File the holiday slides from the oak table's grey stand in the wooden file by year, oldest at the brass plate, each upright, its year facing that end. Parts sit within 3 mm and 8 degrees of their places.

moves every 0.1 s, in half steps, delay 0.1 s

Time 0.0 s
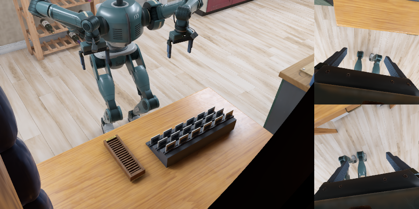C541 R431693540500600500412500452110e364637575 L534688565500600500412501452110e554647635

hold
B501499500
B504496501
B509492502
B514488503
B518484504
B521480505
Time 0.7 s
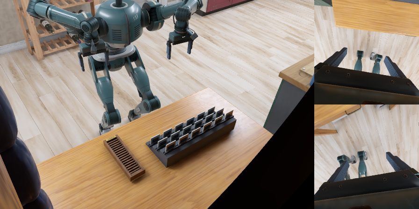C541 R430693534500600499413500451110e363637567 L534688559500600500413500452110e553647629

B525476505
B528473506
B531471506
B533469507
B535467508
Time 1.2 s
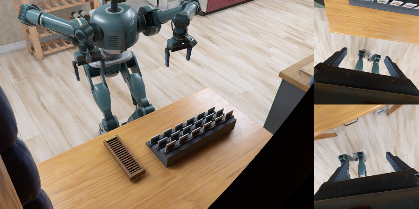C541 R428693514500600500414500450110e360637543 L531688541500600500414500450110e548647610

B537466508
B540464508
B540464508
B540463509
B539463509
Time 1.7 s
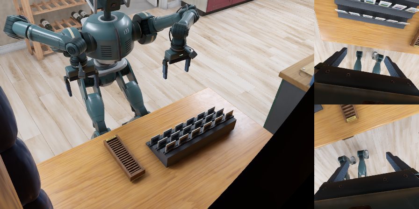C541 R426693485500600500415500447110e357637512 L528688515500600500415500447110e543647584

B539464509
B538465508
B536466508
B534469507
B532471507
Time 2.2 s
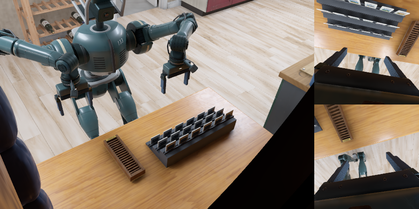C541 R425694456500600500417500444110e355637482 L525688490500600501417501444110e539647560

B529473506
B526476505
B523479505
B518482504
B514486503
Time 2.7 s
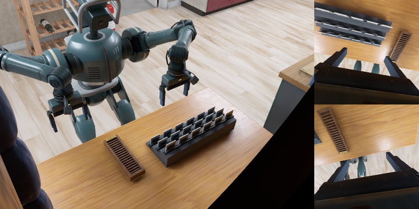C541 R425694436500600500418500442110e354637462 L524688472500600501418501442110e536647543

B510491502
B506495502
hold
hold
hold
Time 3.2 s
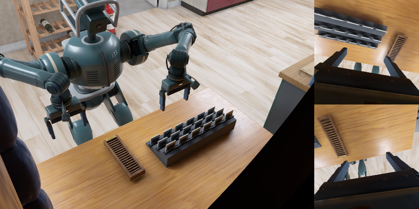C541 R425693431500600500419500442110e354637457 L524688468500600501419501442110e536647540

hold
R497500497 L501500513495502498460
R492500494 L501498529487506494460
R488500493 L501494542480508491460
R486500492 L502492549474508489461
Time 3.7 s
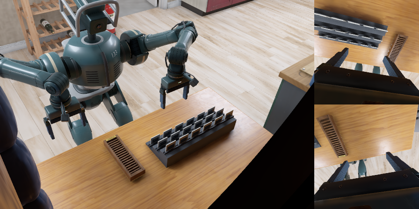C541 R423693430500600500419500442110e353638457 L524688472503600494417499444094e540646550

R485500489 L503492554473510488500
R485500489 L502494555474510489500
R485500489 L500494555474510489500
R485500489 L500492555473510488500
R485500489 L502492555474510489500
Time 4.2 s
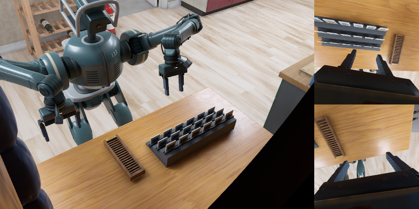C541 R419693427501600500419500442110e350640457 L525686487513594467412496453060e548650575

R485500489 L503492554476510490500
R488500493 L502492540479508493500e504526571
R492500494 L501496529487504494500
R495500496 L500498515495502498500
hold
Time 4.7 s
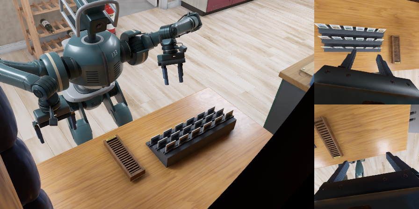C541 R416693425501600500419500442110e348641457 L525684498518584449409495460060e549656591

L500500500500500500500
hold
L500504496
L507518475
L513538451502498501500
L519558427508494501500
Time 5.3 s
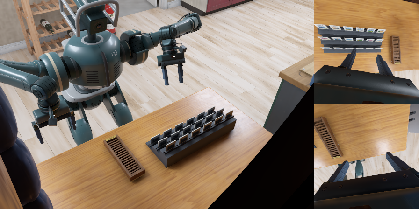C541 R416693425500600500419500442110e348641457 L526687495518584449409495460060e550656586

L523572412514488504500
L525578404515484505500e495490393
L526578402515484505500
L527576405516484503500
L525574408514484502500
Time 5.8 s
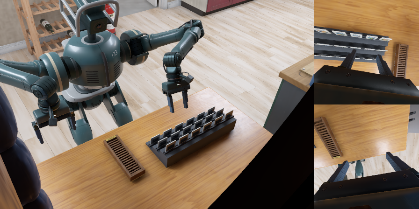C541 R416693425500600500419500442110e348641457 L533707470519591464414498448060e548656556

L520560426510488502500
L513540451506492501500
L508520477
L503506493500498500500
hold
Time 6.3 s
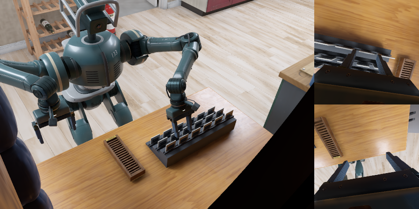C541 R416693425500600500419500442110e348641457 L537719455521594473419501441060e544660542

hold
L498518499
L498534499
L500536500
L500528500
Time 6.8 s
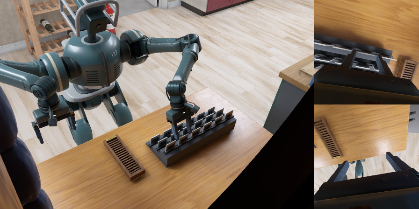C541 R416693425500600500419500442110e348641457 L537723455521594473419501441060e544662542

L500516500
hold
hold
L500500500500500500486
hold
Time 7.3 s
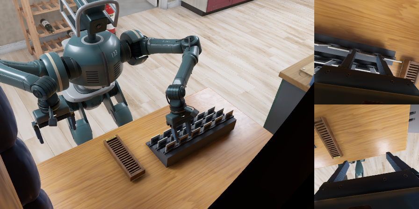C541 R416693425500600500419500442110e348641457 L537726455521594473419501441055e545663541

hold
hold
L500494500
L500472500500500500495e495482502
L498444499e490470502
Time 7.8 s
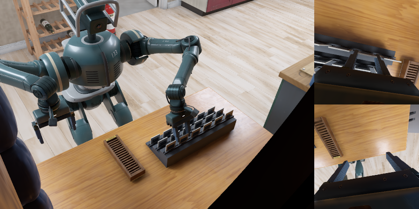C541 R416693425500600500419500442110e348641457 L537724455521594473419501441049e544662542

L485420489
L467416477
L437444459
L411482444
L401502437
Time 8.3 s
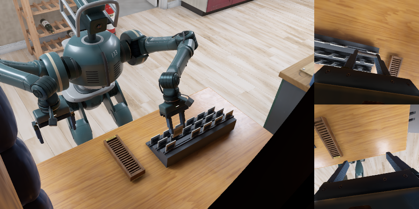C541 R416693425500600500419500442110e348641457 L523708447521594473419501441049e535655532

L401508437
L406528441e432508431
L409548445
L414560447
L417562450
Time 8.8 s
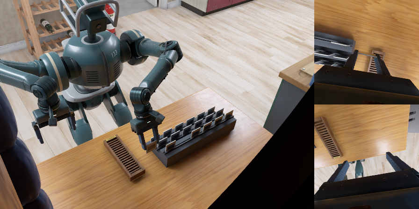C541 R416693425500600500419500442110e348641457 L498717430521594473419501441049e516659513

L434548460
L457532473
L478516486499502502500
hold
hold
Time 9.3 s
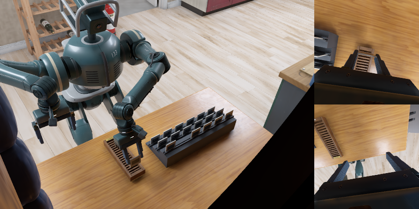C541 R416693425500600500419500442110e348641457 L487725424521594473419501441049e507665506

hold
L503528499
L503556499
L502554501
L500538500
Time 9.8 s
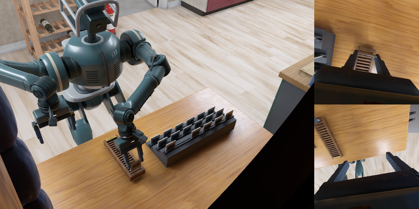C541 R416693425500600500419500442110e348641457 L487734424521594473419501441049e507670505

L500526500
L500522500
L499516502
L499510502
hold
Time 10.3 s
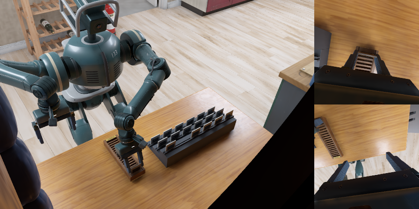C541 R416693425500600500419500442110e348641457 L487739423521594472419501441049e507672505

hold
hold
L500502500499500502510
hold
hold
hold
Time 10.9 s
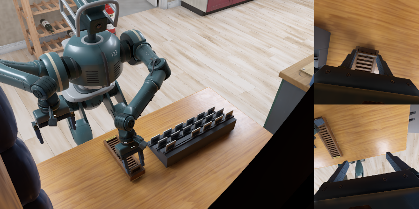C541 R416693425500600500419500442110e348641457 L487739424520594472419500441059e508673505

L500482500
L500450500
L522432514
L563436541501500498500
L588446558
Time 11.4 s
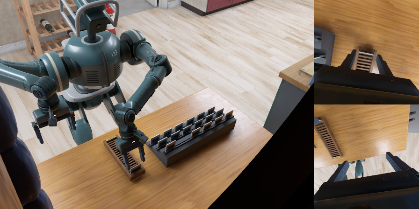C541 R416693425501600500419500442110e348641457 L491729426521594472419500441059e514665510

L593452563e578458567
L594464563e573468572
L600482566e572482575
L602494567
L597496567
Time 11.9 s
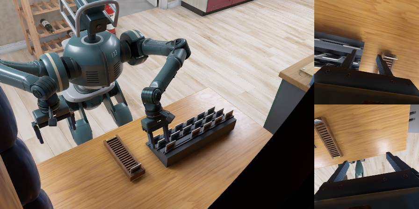C541 R416693425501600500419500442110e348641457 L517719444521594472419500441059e535658530

L599496568
L602496567
L600498566503498499500
L599498568e533506578
L599498568e527506577
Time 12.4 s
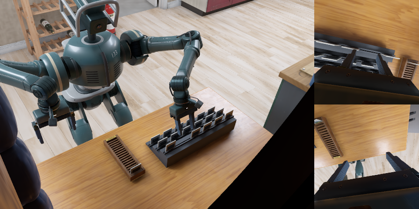C541 R416693425501600500419500442110e348641457 L545718463521594473419501441059e548660553

L600498566
L600498566
L601498568501500498500
L587498560
L564498543
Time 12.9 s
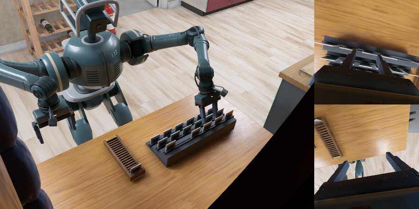C541 R416693425501600500419500442110e348641457 L572718482521594473419501441059e553665572

L538500523
L516500509
hold
hold
hold
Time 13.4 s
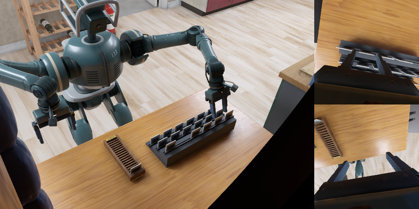C541 R416693425500600500419500442110e348641457 L579717486521594473419501441059e554666575

L497520501
L497540501
L500544500e502508501
L500534500
L498518499499500502500
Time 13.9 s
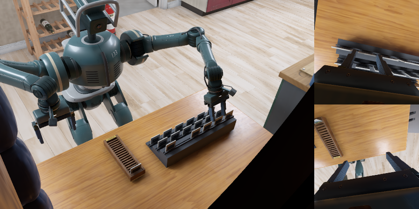C541 R416693425500600500419500442110e348641457 L579725486521594473419501441059e554668574

hold
hold
hold
L500498500500500500486
hold
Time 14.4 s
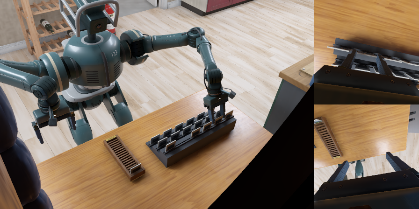C541 R416693425500600500419500442110e348641457 L579727486520594473419500441058e554669575

hold
hold
L500484500
L500454500500500500495
L491430492
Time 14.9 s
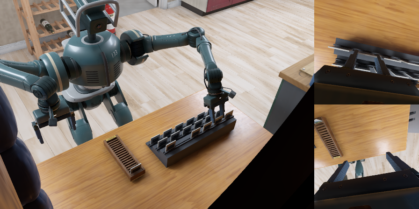C541 R416693425500600500419500442110e348641457 L579724486520594473419500441049e554667575

L470416478
L442432459
L410466441e484464447
L395494432e481468435
L393502431e479476429
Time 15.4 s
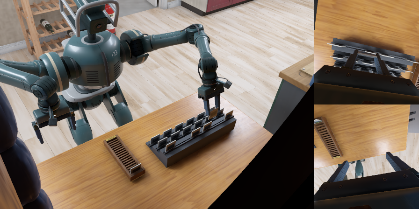C541 R416693425500600500419500442110e348641457 L563708476521594473419501441049e550658563

L388504431e473480423
L388504431e466482419
L391508430e460486417
L393518431e456492415
L394526434e452500416
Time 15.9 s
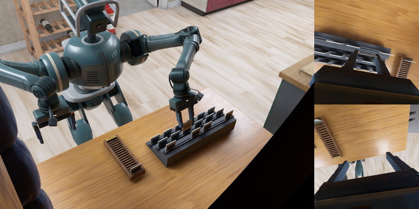C541 R416693425500600500419500442110e348641457 L533710456521594473419501441049e540654541

L392530433e444506414
L395528432e436510417
L396528433e430514421
L396530434
L396532434
